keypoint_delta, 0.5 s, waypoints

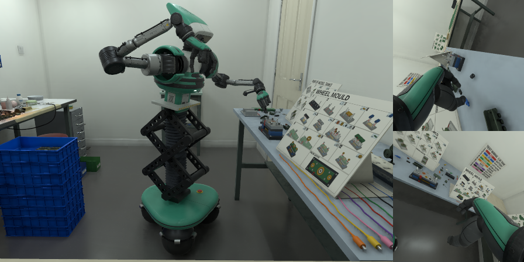R 25 38 1135, 1 100 0, 97 -1 -24, 68, tips 15 5 124, 23 88 125, 6 88 125, -10 40 66, -21 39 59. L 435 297 1589, 39 86 -33, 38 17 91, 13, tips 15 -27 124, 15 -66 125, 6 -44 74, -10 -40 66, -21 -39 60. Base. Camera 1164, 0 26 97, 100 -2 0

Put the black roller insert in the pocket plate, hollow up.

R500500500505500499496500501t500500500i500500500l500500500 L464526451536476495531487507t500500500i500500500m500500500r500500500l500500500 B500500500
